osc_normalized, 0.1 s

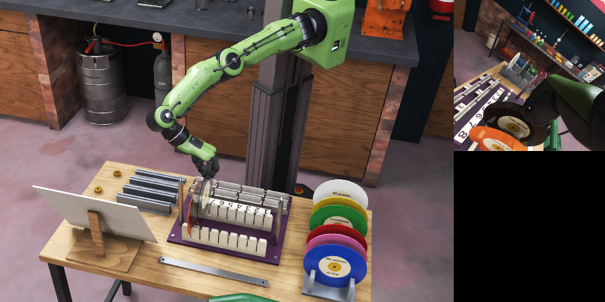R 246 -692 1026, 11 8 -99, 78 60 14, 0, tips 14 40 124, 23 52 125, 6 52 125, -10 43 56. Base. Camera 1116 -1383 1956, -60 53 -60, 64 77 4

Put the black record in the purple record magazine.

[0.000, 0.000, -0.041, -0.018, -0.013, -0.004, 1.00, 0.000, 0.000, 0.000, 0.000, 0.000, 0.000, 0.000, 0.000, 0.000, 0.000, 0.000, 0.000, 0.000, 0.000, 0.000]
